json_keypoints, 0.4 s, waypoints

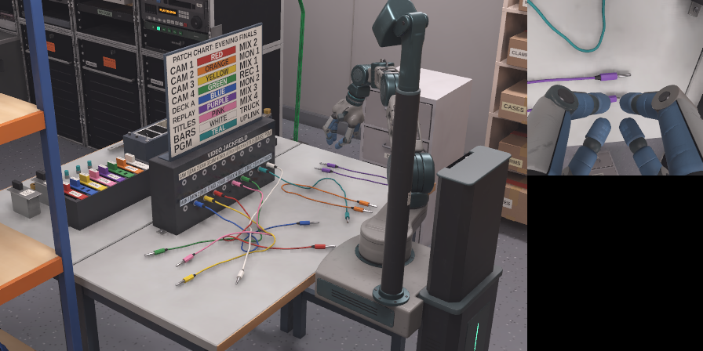R 540 -454 970, 33 8 -94, 82 -52 25, 22, tips 0 -20 157, 20 0 158, 0 20 157, -20 0 157. Base. Camera -863 1605 2016, 58 -69 -43, -77 -64 0
{"arm": {"points": [500.1, -463.9, 1082.5, 523.2, -443.5, 964.6, 557.2, -465.2, 974.9], "thumb": [0.0, -20.3, 157.4], "index": [20.4, 0.0, 157.6], "middle": [0.0, 20.3, 157.2], "ring": [-20.4, 0.0, 157.3]}, "base": [0.0, 0.0, 0.000]}

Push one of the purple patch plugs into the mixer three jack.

{"arm": {"points": [492.9, -454.1, 992.9, 546.6, -427.3, 886.9, 576.4, -451.1, 904.3], "index": [20.7, 0.0, 157.7], "middle": [0.0, 21.0, 157.6], "ring": [-20.7, 0.0, 157.4]}, "base": [0.2, 0.0, 0.000]}
